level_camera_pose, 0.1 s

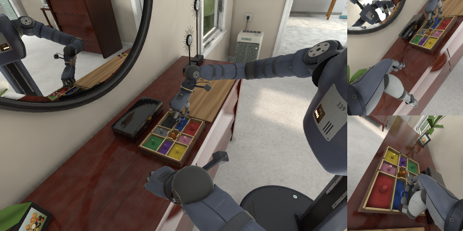R -14 625 699, 1 100 1, -72 1 -70, 9, tips 18 30 107, 18 63 108, 6 45 65, -10 43 57, -22 42 52. L -51 510 262, 0 100 0, 64 0 -77, 96, tips 15 12 123, 21 -106 124, 4 -106 125, -13 -107 122, -28 -104 102. Base. Camera 1461, -6 65 76, 100 9 0
R496656425501600501428501430009t500500500i500500500m500500500r500500500l500500500 L487628315500600500564500423096t500500500i500500500m500500500r500500500l500500500 B500500500

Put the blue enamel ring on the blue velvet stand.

R495656423500600500431500427000t500503499i501495498 L487627316
